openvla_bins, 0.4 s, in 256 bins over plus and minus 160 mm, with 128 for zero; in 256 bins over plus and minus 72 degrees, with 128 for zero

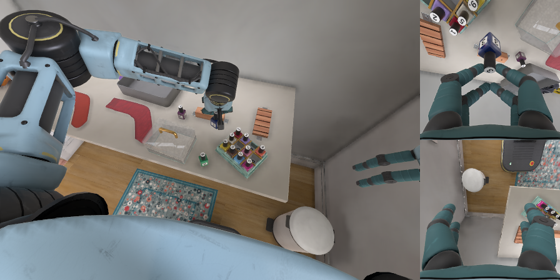R 397 88 347, 2 53 85, -97 -19 14, 112, tips 19 -66 131, 19 66 131, -19 66 131, -19 -66 131. L 22 -115 574, -2 4 100, -100 7 -2, 15, tips 19 15 131, 19 -16 130, -19 -6 127, -19 6 127. Base. Camera 641, -2 -53 -85

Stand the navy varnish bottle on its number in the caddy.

128 128 128 128 128 128 255 128 128 128 128 128 128 128 128 128 128 128 128 207 151 120 128 131 133 1 128 133 130 128 122 132 128 122 131 128 134 131 128 128 128
